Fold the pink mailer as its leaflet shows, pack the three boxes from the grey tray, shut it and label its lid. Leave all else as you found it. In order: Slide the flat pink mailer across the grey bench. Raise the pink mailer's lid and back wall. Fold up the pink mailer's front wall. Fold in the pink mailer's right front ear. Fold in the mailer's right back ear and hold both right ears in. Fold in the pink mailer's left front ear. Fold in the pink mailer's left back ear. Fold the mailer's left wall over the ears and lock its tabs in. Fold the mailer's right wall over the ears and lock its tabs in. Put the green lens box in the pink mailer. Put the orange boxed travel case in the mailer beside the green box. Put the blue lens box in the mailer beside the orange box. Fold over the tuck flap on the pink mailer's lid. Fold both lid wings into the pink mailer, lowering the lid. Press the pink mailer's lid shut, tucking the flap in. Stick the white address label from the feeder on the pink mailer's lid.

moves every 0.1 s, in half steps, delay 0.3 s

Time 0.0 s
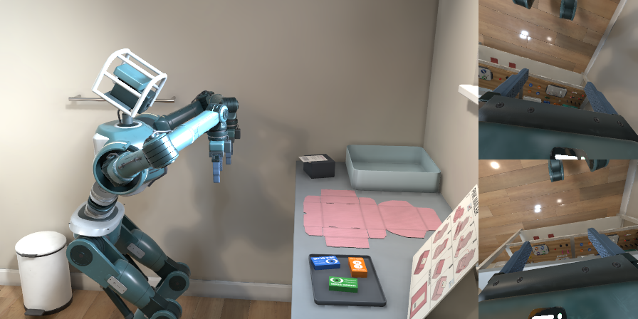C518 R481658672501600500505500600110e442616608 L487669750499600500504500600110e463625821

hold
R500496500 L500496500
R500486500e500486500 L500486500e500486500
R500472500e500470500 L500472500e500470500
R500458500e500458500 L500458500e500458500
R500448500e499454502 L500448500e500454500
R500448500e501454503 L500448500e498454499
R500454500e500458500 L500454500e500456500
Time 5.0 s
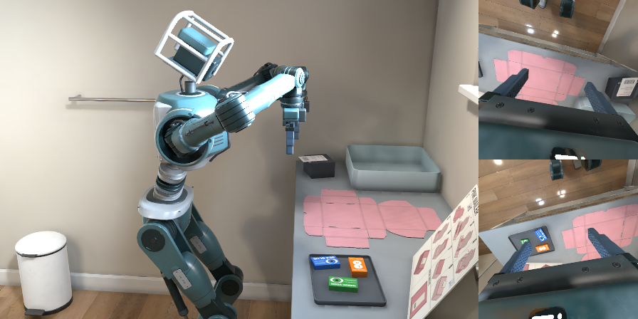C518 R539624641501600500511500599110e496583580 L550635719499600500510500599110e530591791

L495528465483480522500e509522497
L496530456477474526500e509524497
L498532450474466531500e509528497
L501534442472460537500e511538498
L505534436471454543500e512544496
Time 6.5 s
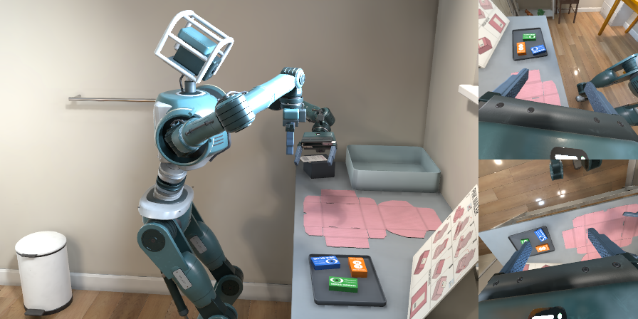C518 R539624641501600500511500599110e496583580 L562652681472552419407507536110e536616788

L606472505466422557500e495512507
L607476520465422558500
L607484539462420559500
L602494556461420561500
L596506573459420559500
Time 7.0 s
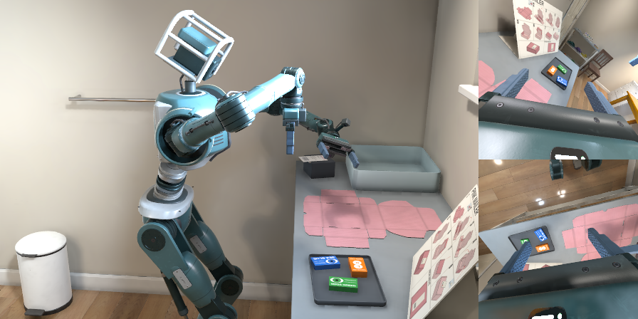C518 R539624641501600500511500599110e496582580 L588646675517525404413458474110e536621789

L587518586459422557500
L574534597460420555500e495510507
L560544607459418552500e497506505
L545554615461418551500e497504505
L530560622463418547500e497504505
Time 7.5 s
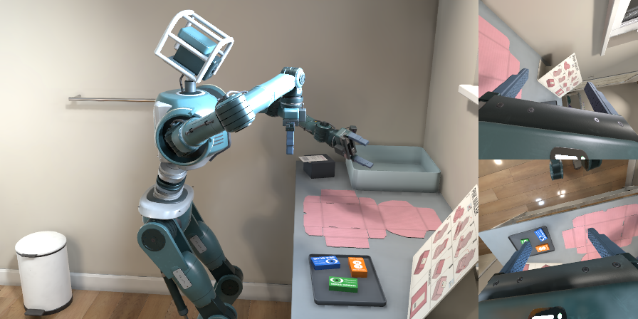C518 R539624641501600500511500599110e496582580 L613647690568519429478413456110e534623791

L514566624465416544500e499502502
L498566623466414542500e501502498
L484564622469412542500e503502495
L475560618469410542500e503508492
L470552603469412542500e507506486
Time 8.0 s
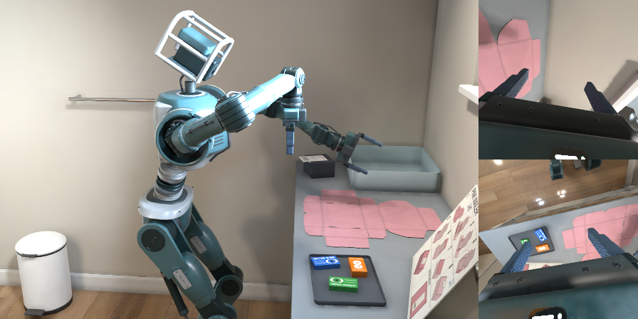C518 R539624641501600500511500599110e496583580 L624661720589540480540408497110e533624793

L466542578467418541500e510502482
L468530551468430539500
L470520526468440536500
L473516508466450535500
L475510495466458532500
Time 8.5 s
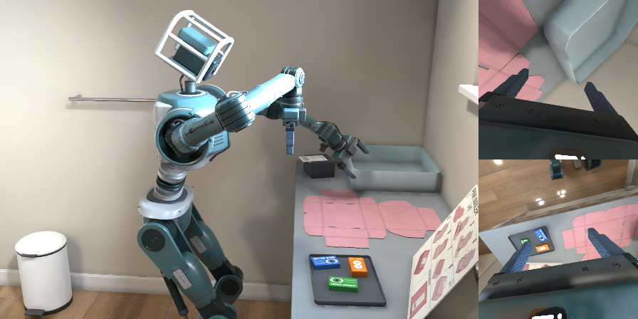C518 R539624641501600500511500599110e496583580 L618676748564572527549435559110e534625791

L477504487468464529500
L478502480470468526500
L479500478473472525500e507498483
L481496478475478522500e507494486
L485494480478482519500
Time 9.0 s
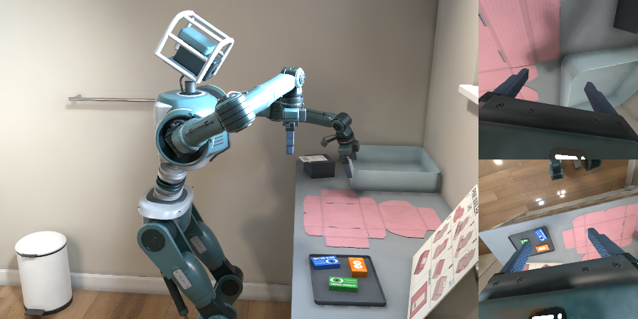C518 R539624641501600500511500599110e496583580 L611679750526594522530470591110e537626785

L486494481483486515500
L489496485487490513500
L493496488490494508500
L497498493494496505500
hold
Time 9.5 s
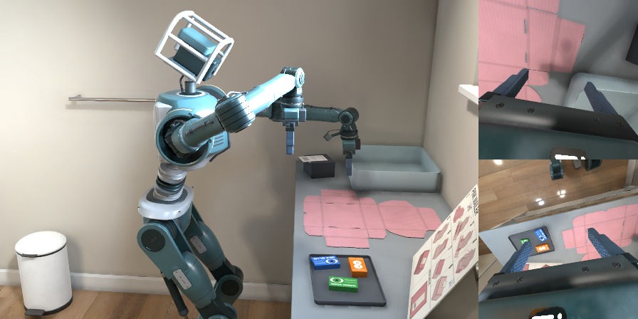C518 R539624641501600500511500599110e496583580 L606679745504600505514495599110e539626781

hold
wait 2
R499502504502502501500
R498504513508504503500
R497504522514508505500
R497506532520514506500
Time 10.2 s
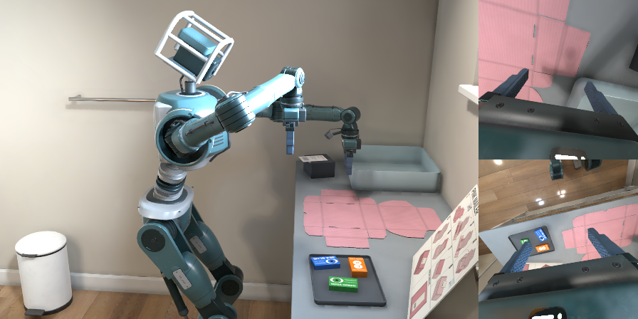C518 R539624641501600500511500599110e496583580 L605678743500600500511500599110e539626780

R496506541525518510500e501504498
R495504553531524514500e499504497
R495498560536528518500e502510497
R497492568543534522500e503516495
R501486573547540527500e503514495
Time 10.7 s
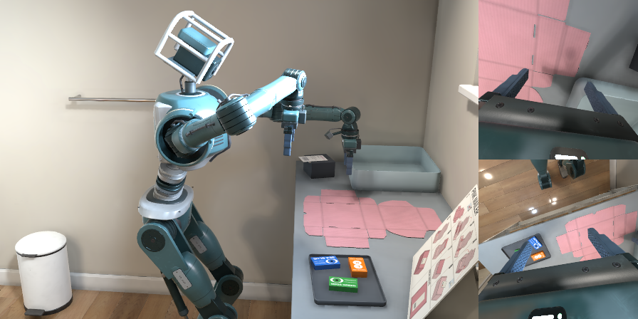C518 R538625649496598517522485596110e497584580 L605678743500600500511500599110e539626780

R506476577551546532500e505516496
R515464578552552538500e505520493
R527452574556556546500e505522493
R540444569558560554500e505522493
R556436556559566562500e505524493
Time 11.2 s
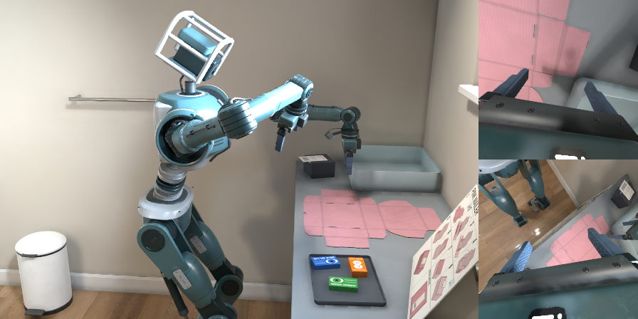C518 R538623666488584553555461574110e498587579 L605678743500600500511500599110e539626780

R575432542561570571500e503524492
R595434521562572576500e501526491
R615444499564574583500e501528491
R630458473565576588500
R641480446566578594500
